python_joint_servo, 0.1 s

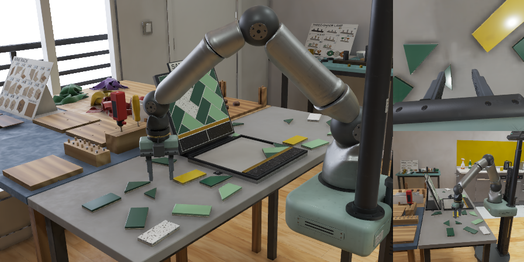R joints -49 38 -20 97 16 48 67, 487 308 52, 0 -1 -100, -70 -71 0, 50. Torso joints 522. Base. Camera -408 1122 581, 64 -70 -31, -74 -67 -3
arm.servo_j([-0.855, 0.662, -0.343, 1.694, 0.277, 0.836, 1.171])
arm.gripper.move(0.050)
torso.move(0.522)
base.move(0.000, 0.000, 0.000)

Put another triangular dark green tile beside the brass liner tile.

arm.servo_j([-0.884, 0.731, -0.343, 1.597, 0.293, 0.867, 1.253])
